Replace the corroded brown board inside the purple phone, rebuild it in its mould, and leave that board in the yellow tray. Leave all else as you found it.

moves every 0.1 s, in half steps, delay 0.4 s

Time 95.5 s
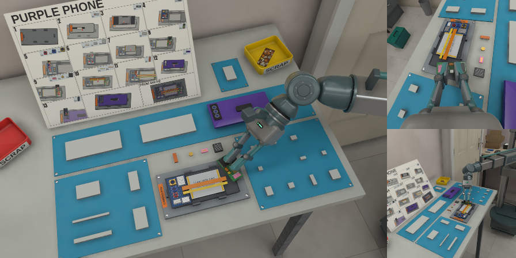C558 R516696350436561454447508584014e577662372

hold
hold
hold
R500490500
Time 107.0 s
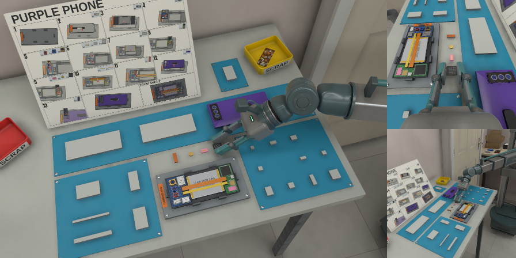C558 R509700364421557480476500597023e578667371

R522486407
R519500419
R514506442
R508508469
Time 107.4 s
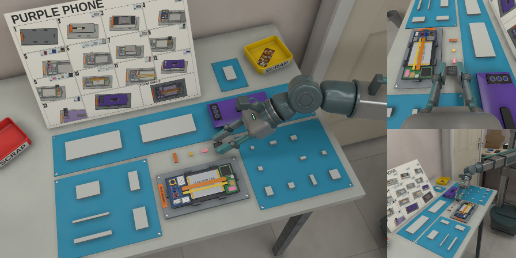C558 R510695360421558480476500597023e580662366

hold
hold
hold
hold
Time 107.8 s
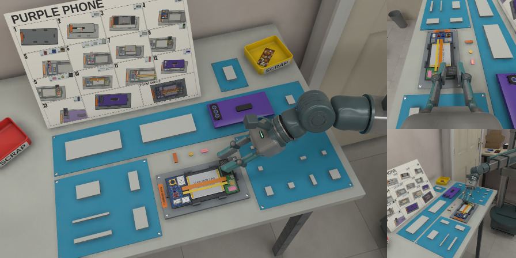C558 R512694348421557480476500597023e582661358

R500504500
R500508500
R500512500
R500514500
R500514500
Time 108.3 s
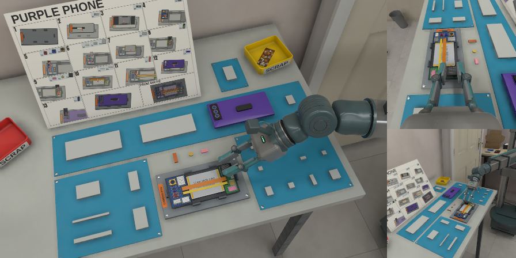C558 R513695347421557480476500597023e583662357

R500514500
R500514500
R500518500
hold
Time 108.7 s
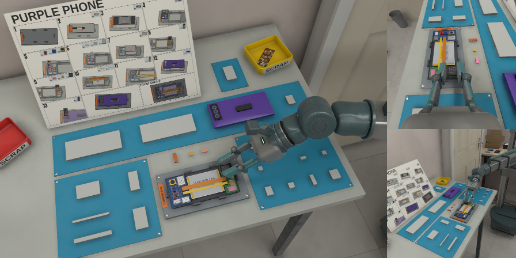C558 R513696347421557480476500597023e583663357

hold
hold
R499512499
R499506499
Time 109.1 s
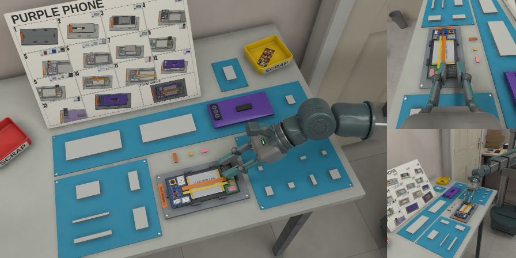C558 R513697347420556480476500597023e583665357

R499502499
R499498499
hold
R500498500501500499510
R500498500500500500506
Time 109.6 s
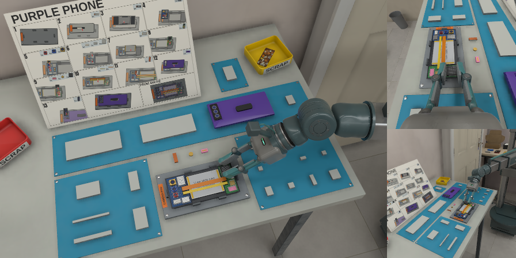C558 R513697347420557480476500597023e583665357

hold
hold
hold
hold
hold
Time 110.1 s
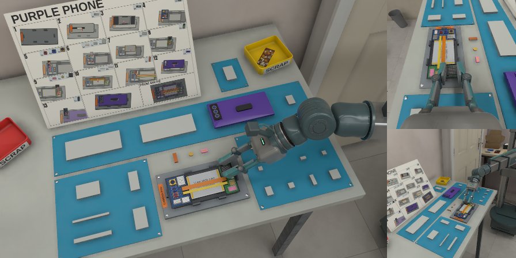C558 R513697347421557480476500597023e583664357

R500500500
R500498500
R497490500500498500500
R493480504500496500500
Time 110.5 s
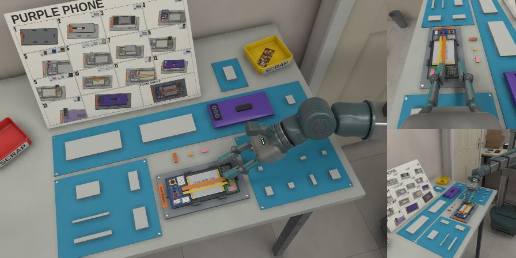C558 R513697347420557480476500597029e583664357

R475480515500484500500
R453486530500472500494
R422494547500456500500
R404498558500444500500
R403502559500442500500
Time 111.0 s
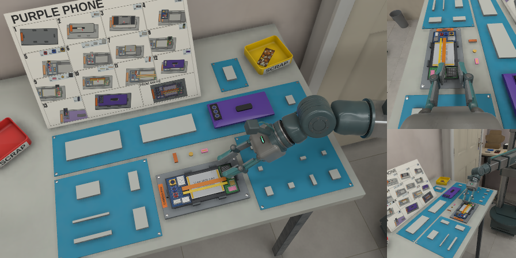C558 R512695347421557479474500597029e582663357

R415506552500448500500
R444516535499464501500
R469524521
R489522509500492500500
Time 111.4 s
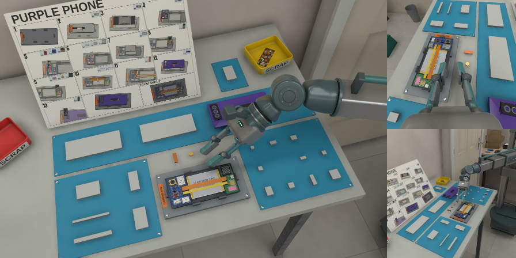C558 R498694356430558458449500586023e563661375

hold
hold
hold
hold
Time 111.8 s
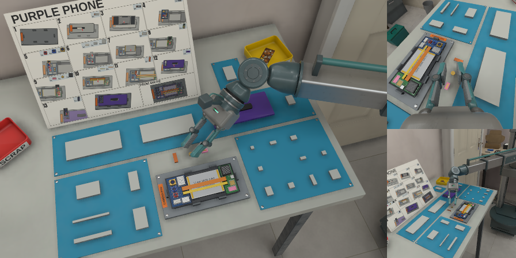C558 R491697360437557447436500577023e551664385

R500506500
R500512500
R500516500
R499514501
R499512501
hold
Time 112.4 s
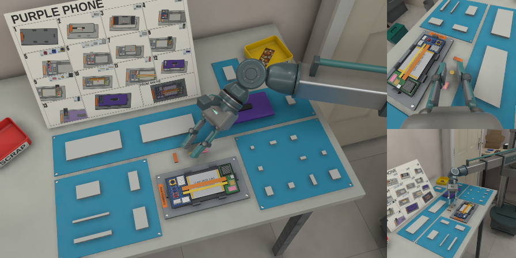C558 R491698360437558447436500577023e551665385

hold
hold
R501502499500500500484
hold
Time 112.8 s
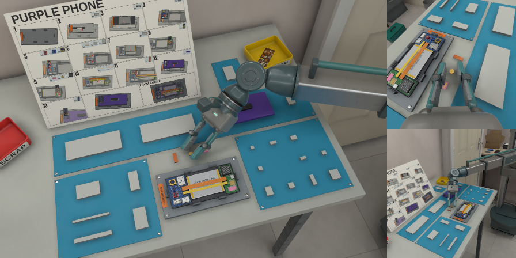C558 R491700360437558448436500577023e551667385

hold
R500500500
hold
hold
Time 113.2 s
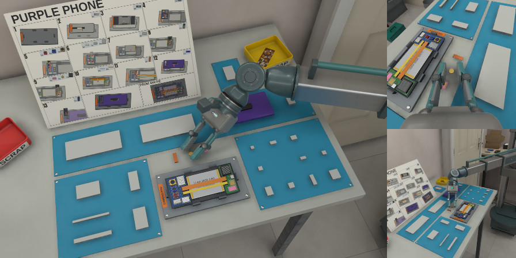C558 R491701360437558448436500577018e551667385

R500500500500500500497
R500500500500500500497
R500500500500500500497
hold
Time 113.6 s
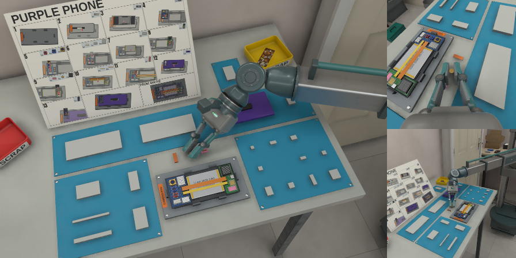C558 R491701360437558448436500577010e551667385

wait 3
R500488500
R501476499
R511464491
R522458480
R547466459
R569480442
R587494428
R593498423
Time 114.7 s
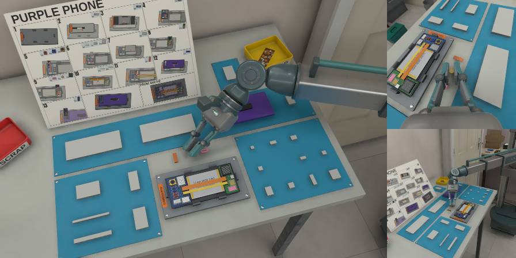C558 R492697360437558448436500577010e552663384

R590500425
R577500436
R557504452
R535510469
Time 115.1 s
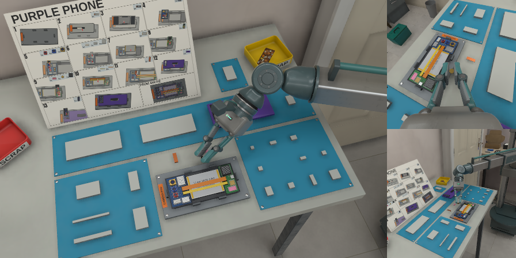C558 R502694351437558448436500577010e565661374

hold
hold
hold
hold
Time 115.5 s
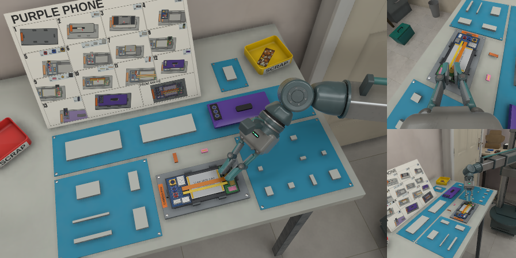C558 R514694341437558448436500577010e575662367

R501504499
R503508500
R501512501
R500514500
R500514500
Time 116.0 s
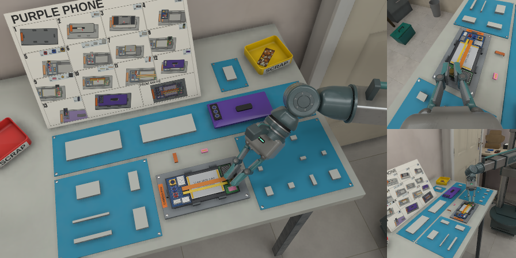C558 R515695339437558448436500577010e576662366

R500514500
R500514500
R500518500
R500518500501500499497
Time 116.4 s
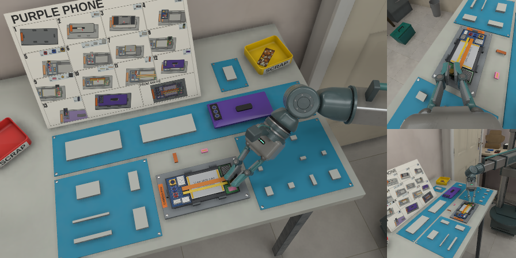C558 R516697339437558447436500577010e576664366

hold
hold
hold
R499516499503500497497
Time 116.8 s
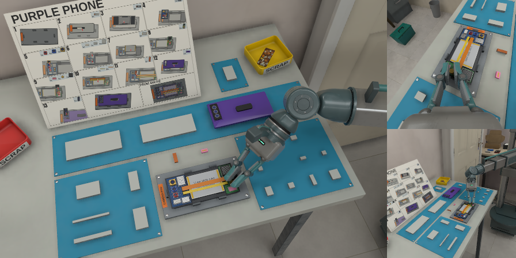C558 R516697339437556447436500577010e576665366

R499516499503500497497
R499516499503500497497
R499516499503500497497
R499516499503498497497
R499516499503498497497
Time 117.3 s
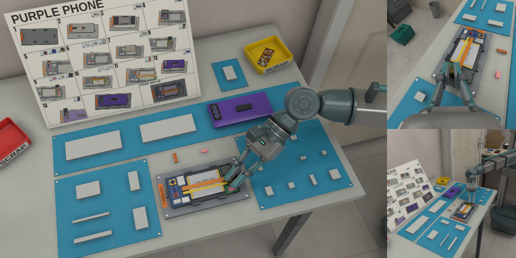C558 R516697339436556447436500577010e577665366

R499516499503498497497
R499516499503500497497
R499516499501500496497
R499516499501500496497
hold
R499514499
R499510499
R499504499
R499500499
R499498499
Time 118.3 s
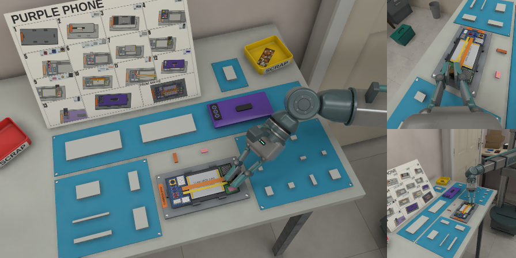C558 R516697339436556447436500577010e577665366

hold
R500498500501500499510
R500498500500500500505
hold
hold
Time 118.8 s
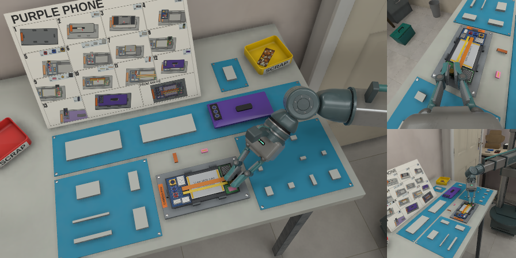C558 R516697339437557447436501577010e576664366

R499494501
R497482503500502500500
R488478516500508500500
R473482538500522500500
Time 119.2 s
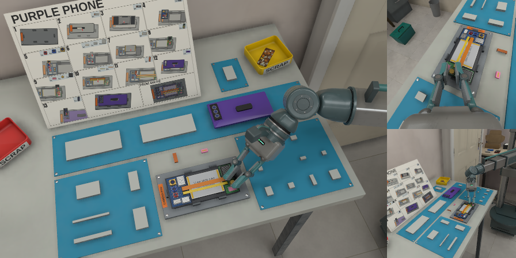C558 R516697339437557448436501577015e576664366

R452490562501536501506
R434496587501550501500
R425500597501556501500
R428502594500554500500
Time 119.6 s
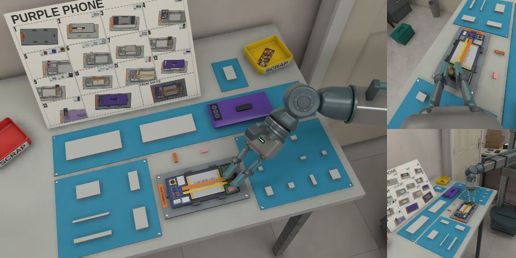C558 R515694341436557449438501578015e576662367

R443510575500544500500
R465520549500530500500
R481524526
R493520510
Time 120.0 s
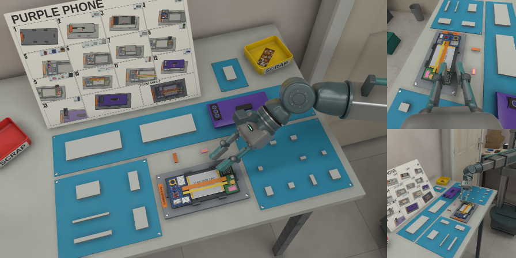C558 R505694354425558467460500592021e571661369

hold
hold
hold
hold
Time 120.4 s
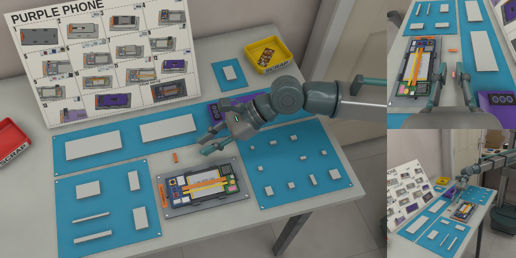C558 R499697362421558480475500597021e569664369

R500506500
R500510500500502500500
R500514500
R500514500
R500512500
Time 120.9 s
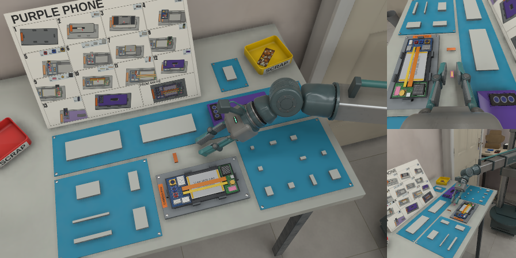C558 R499698362421558480476500597021e569664369

hold
hold
hold
R500502500500500500479
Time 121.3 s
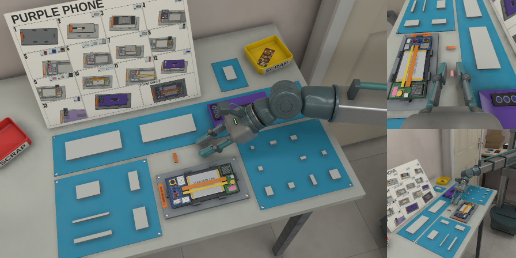C558 R499700362420558481477500597021e569666369

hold
hold
hold
hold
hold
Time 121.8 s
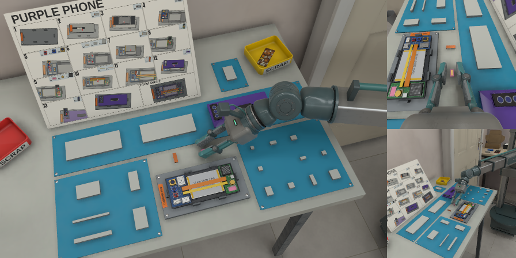C558 R499700362420558481477500597020e569667369

hold
hold
hold
hold
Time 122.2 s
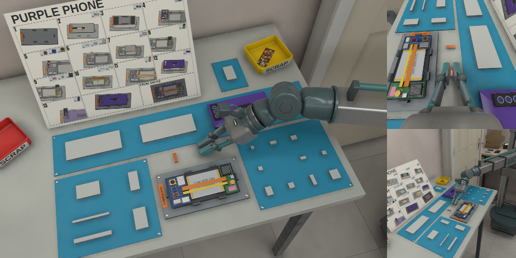C558 R499700362420558481477500597008e569667369

R500490500
R501478499
R507464490
R515456476
R531464450
R545480427
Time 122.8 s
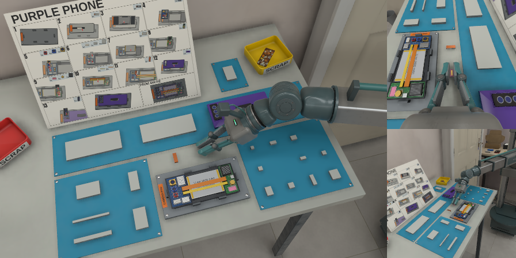C558 R499699362420558481477500597008e569666369

R557492405500498500500
R562498399
R558500404
R552500417500498500500
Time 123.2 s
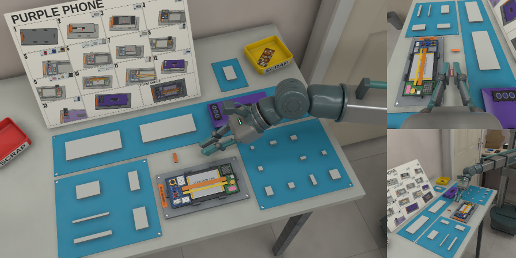C558 R503694355421558481477500597008e573661363

R537506438
R523508461
R511508480
hold
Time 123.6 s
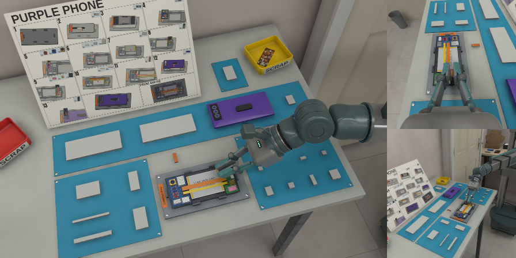C558 R512693340421558481476500597008e582661350

hold
hold
hold
R501506501
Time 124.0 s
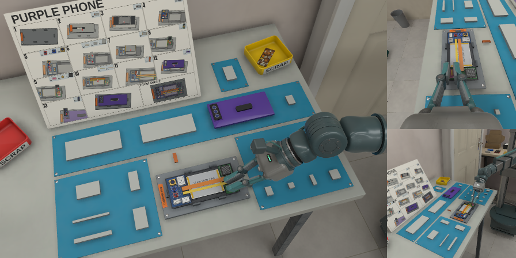C558 R515694335421558480476500597008e585662346

R501510501
R501512501
R500514500
R500514500
R500516500
R500514500
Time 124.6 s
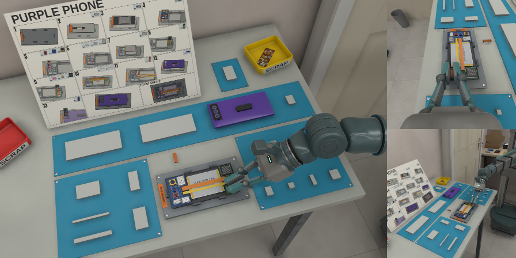C558 R515695335421558480476500597008e585663346

R500518500
hold
hold
hold
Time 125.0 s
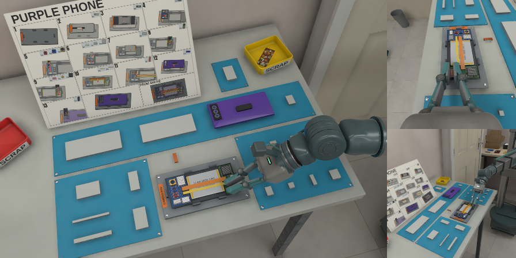C558 R515697335420557480476500597008e585664346

R500512500
R500508500
R500502500
R500500500
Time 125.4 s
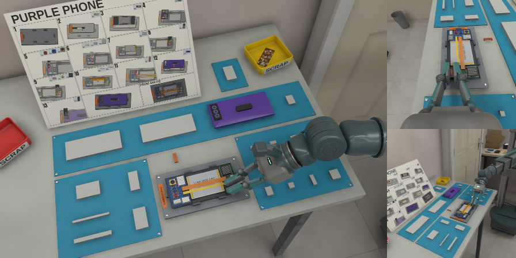C558 R515697335420556480476500597008e585665346

R500498500
R500498500500500500510
R500498500500500500506
hold
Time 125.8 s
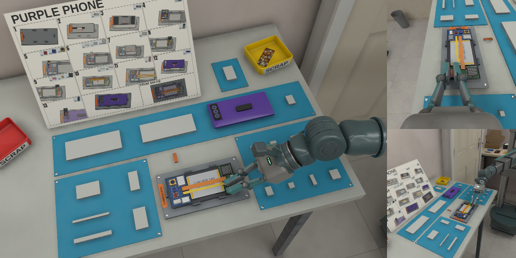C558 R515697335420557480476500597008e585664346

hold
R500498500
R499488501
R493480504
